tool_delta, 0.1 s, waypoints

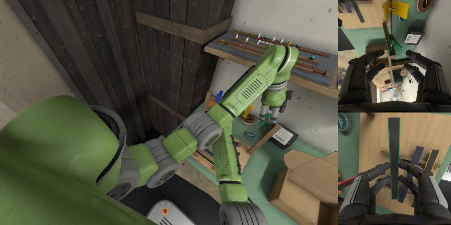R 280 695 334, 30 95 10, -45 23 -86, 16, tips 18 -16 147, 18 16 147, -18 16 147, -18 -17 147. L 430 435 354, 43 90 -10, 65 -23 72, 46, tips 18 32 146, 18 -31 147, -18 -31 146, -18 31 146. Base. Camera 786, -1 76 64, 100 1 0

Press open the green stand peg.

R508500493508509491485t500504499i500495498m500494498r500507498 L500499514502500499501t500501500i500499500m500500500r500500500 B500499500
